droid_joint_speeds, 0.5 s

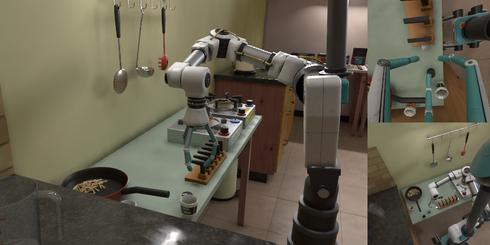R joints 114 18 -106 108 -77 75 125, 410 51 878, -1 0 -100, -76 65 1, 55, tips 0 -34 199, 29 17 199, -30 17 200. Torso joints 263. Camera 142 1017 1357, 29 -90 -31, -95 -31 1

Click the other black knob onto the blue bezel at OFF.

[-0.14, -0.32, -0.08, -0.27, -0.08, -0.10, 0.10, 0.69, 0.000, 0.000, 0.000, 0.000, 0.000, 0.000, 0.000, 0.000, 0.000, 0.002]
